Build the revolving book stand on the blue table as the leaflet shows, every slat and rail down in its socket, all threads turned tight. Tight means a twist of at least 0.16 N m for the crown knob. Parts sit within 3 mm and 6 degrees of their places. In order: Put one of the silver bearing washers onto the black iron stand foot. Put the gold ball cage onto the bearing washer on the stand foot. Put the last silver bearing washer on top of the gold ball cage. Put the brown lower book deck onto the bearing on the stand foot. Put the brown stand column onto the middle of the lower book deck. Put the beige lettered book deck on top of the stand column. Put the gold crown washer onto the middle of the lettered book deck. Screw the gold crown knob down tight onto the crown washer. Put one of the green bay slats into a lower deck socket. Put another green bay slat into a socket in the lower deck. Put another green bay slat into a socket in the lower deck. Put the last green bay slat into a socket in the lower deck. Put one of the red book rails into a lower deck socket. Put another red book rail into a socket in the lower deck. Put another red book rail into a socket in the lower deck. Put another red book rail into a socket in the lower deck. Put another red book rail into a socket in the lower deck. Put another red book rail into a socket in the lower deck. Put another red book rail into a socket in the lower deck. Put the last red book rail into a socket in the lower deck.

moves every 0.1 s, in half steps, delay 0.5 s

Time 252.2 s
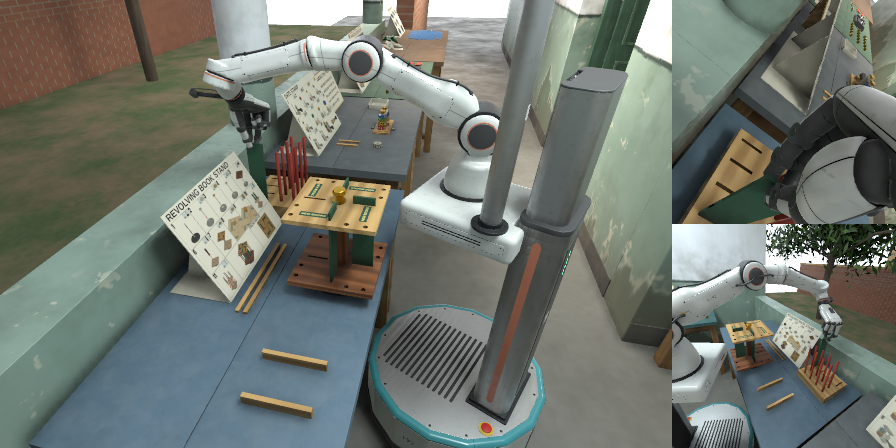C533 R428634588507600498525500597001t522556677i533578678m508578678r486558583l470558575e521557533

R557396441505500503500
R561404433503500500500
R565412425
R567422412502502496500
R568434403
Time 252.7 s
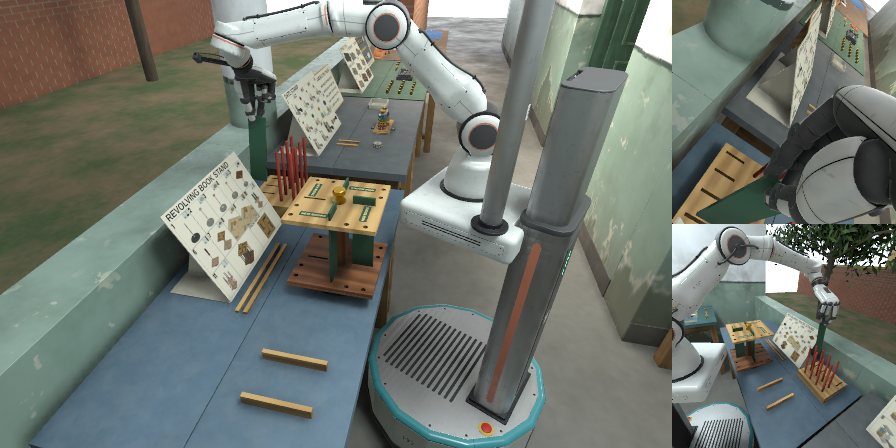C533 R436607580498600504521496598001t522556677i533578678m508578678r486560580l469560572e534536527

R567450396499502496500
R566460392
R565470388
R565476385497500497500
R564480383
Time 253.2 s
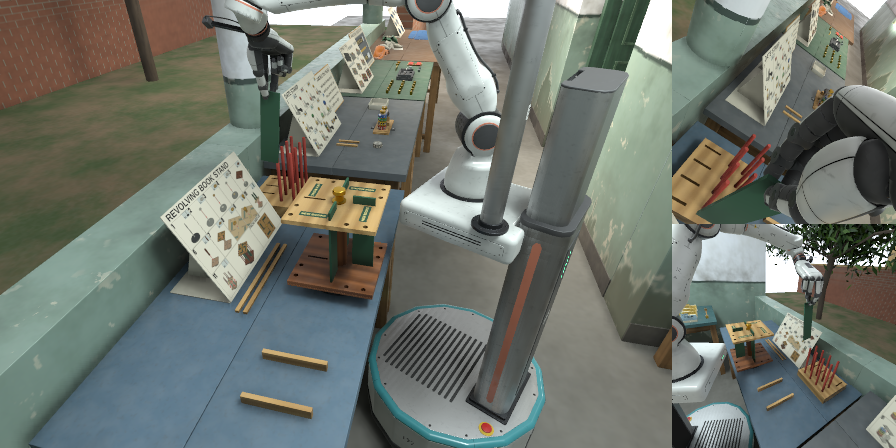C533 R452582559497600508522493597001t522556677i533578678m508578678r486560580l469560572e554520518

R562484382496502495500
R555494385495504491500
R549502391495506488500
R536512407493506485500
R526518428490506485500
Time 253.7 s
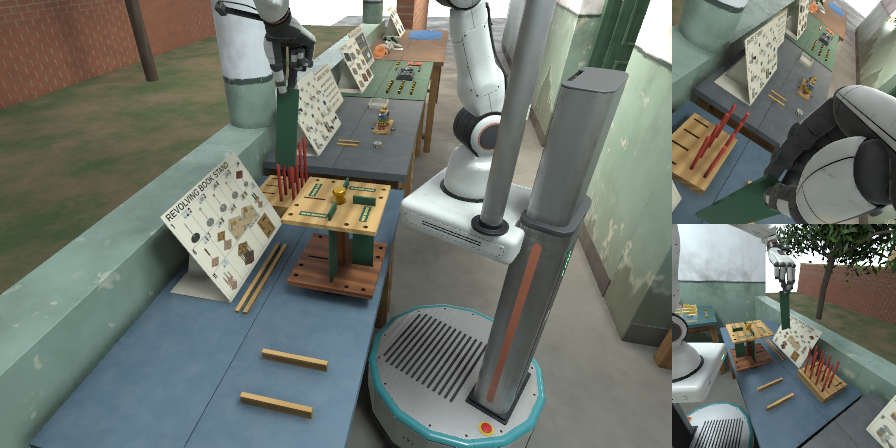C533 R470573528497600508522493597001t522556677i533578678m508578678r486560580l469560572e570514511

R515520456492506488500
R509520479
R503516495496502495500
hold
hold
